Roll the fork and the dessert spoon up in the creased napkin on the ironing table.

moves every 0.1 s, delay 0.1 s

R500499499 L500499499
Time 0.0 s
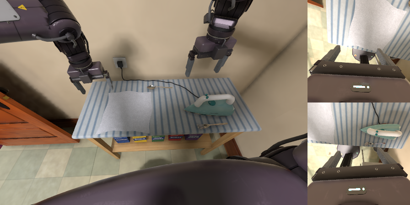C555 R545575337500600500598500520110e594498279 L435598335500600500598500520110e400512270

B503504496
B510514486
R498500499 L498501499 B519526473
B527536462
B531542457
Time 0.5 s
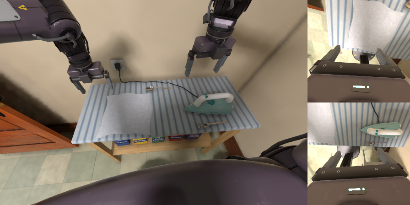C555 R544575338499600500598501520110e592498281 L434598335499600500598501520110e399512269

B531542458
B527537463
B520527471
B511514484
hold
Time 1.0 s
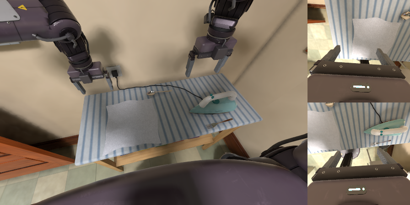C555 R546575336501600500598499520110e597498278 L436599334500600500598500520110e403512268

L505497497
hold
hold
hold
hold
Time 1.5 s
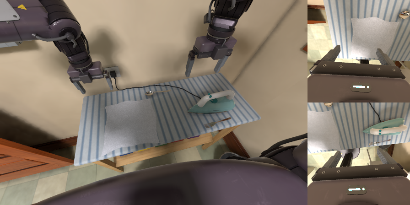C555 R545575337500600500598500520110e593498279 L435598335500600500598500520110e399512271

hold
hold
hold
R510507495501491499460
R521516493501481498460e507499489
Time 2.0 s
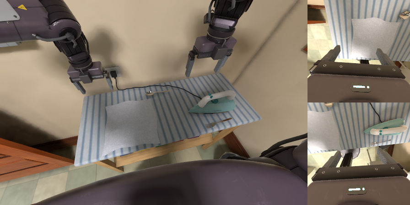C555 R545575337500600500598500522110e594498279 L435598335500600500598500520110e400512270

R532524489502471498460e515503483
R540529486503464497500 L500500499
R543532485503461497460
R544533485503460496460e523514478
R543533485503460496461e519511473
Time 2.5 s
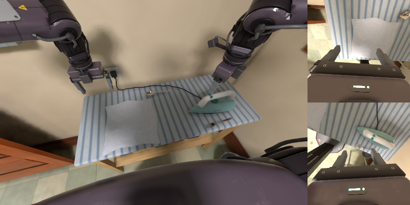C555 R565591331503600506566494575070e605503269 L435598335500600500598500520110e400512270

R542531485504461498500e521517469
R541532485504461499500e520519467
R541534485504460499500e512511469
R538537486504459498500e505504477
R534541489505461498500e503503489
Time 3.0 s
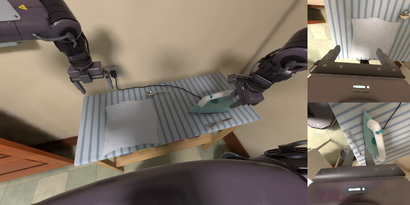C555 R588609324498599514496486599032e616511251 L435598335500600500598500520110e400512271

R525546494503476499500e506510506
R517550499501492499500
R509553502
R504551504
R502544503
